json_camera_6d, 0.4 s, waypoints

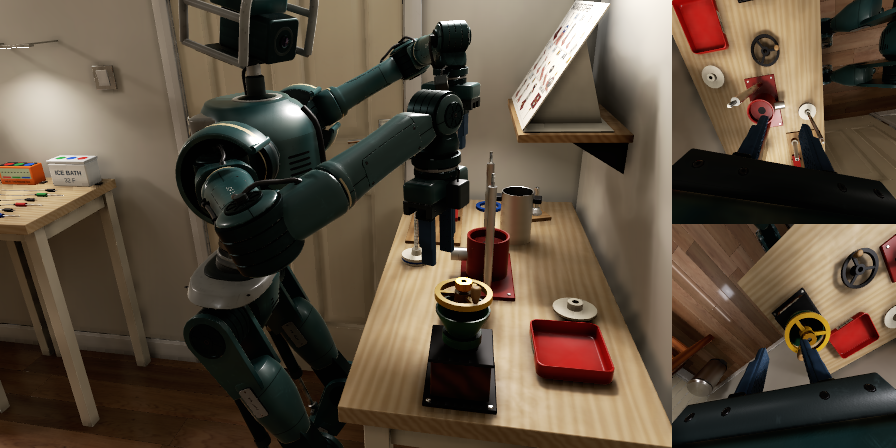R 156 40 817, 9 93 36, 63 -33 70, 44. L 239 -174 1130, 6 92 38, -81 -18 56, 44. Base. Camera 633, -6 -92 -38
{"right": {"position": [0.156, 0.040, 0.817], "rotation": [-0.770, -0.167, 0.616, 0.632, -0.335, 0.699], "gripper": 0.044}, "left": {"position": [0.239, -0.174, 1.130], "rotation": [-0.588, 0.341, -0.734, -0.807, -0.179, 0.563], "gripper": 0.044}, "base": [0.000, 0.000, 0.000]}

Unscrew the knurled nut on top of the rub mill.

{"right": {"position": [0.183, 0.034, 0.830], "rotation": [-0.003, -0.377, 0.926, 0.998, -0.066, -0.024], "gripper": 0.044}, "left": {"position": [0.249, -0.196, 1.169], "rotation": [-0.322, 0.378, -0.868, -0.945, -0.070, 0.320], "gripper": 0.044}, "base": [0.000, 0.000, 0.000]}
